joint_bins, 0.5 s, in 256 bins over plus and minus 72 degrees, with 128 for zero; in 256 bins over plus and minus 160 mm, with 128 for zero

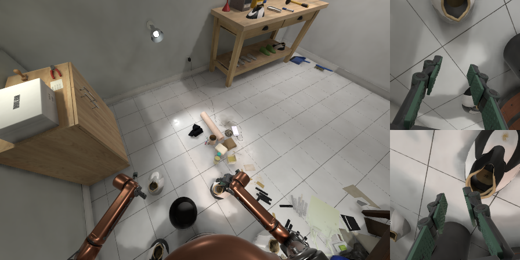R joints 11 27 -14 114 29 -73 66, 530 -265 223, 22 26 -94, -64 -69 -34, 32. L joints 41 46 -32 102 50 -95 7, 606 307 280, -14 0 -99, -58 -81 8, 48. Torso joints 28. Head -17 57. Camera 395 -21 1280, 51 -16 -84, -30 -95 0

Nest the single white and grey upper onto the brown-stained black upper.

136 140 141 144 146 107 135 58 139 126 114 116 130 128 96 67 128 128 128
